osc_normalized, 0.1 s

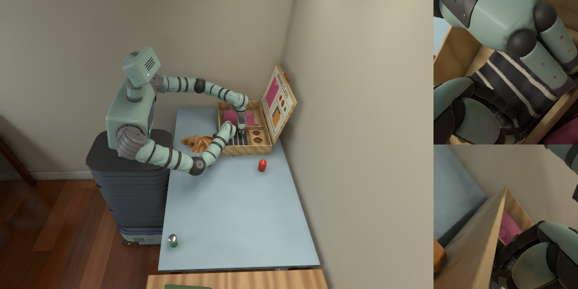R 527 174 38, 15 33 -93, 5 94 34, 2, tips 13 34 102, 17 49 104, 4 48 103. L 608 175 38, 18 33 -93, -2 94 34, 12, tips 13 -27 104, 18 -52 105, 4 -52 105. Base. Camera 411 -977 1042, 3 72 -70, 100 -2 2

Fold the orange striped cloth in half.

[0.002, 0.002, 0.046, -0.016, 0.007, -0.002, 0.63, 0.000, 0.000, 0.000, 0.000, 0.000, 0.000, 0.000, 0.000, 0.000, -0.002, -0.001, 0.040, 0.000, 0.000, 0.000, 0.66, 0.000, 0.000, 0.000, 0.000, 0.000, 0.000, 0.000, 0.000, 0.000, 0.000, 0.000, 0.000]
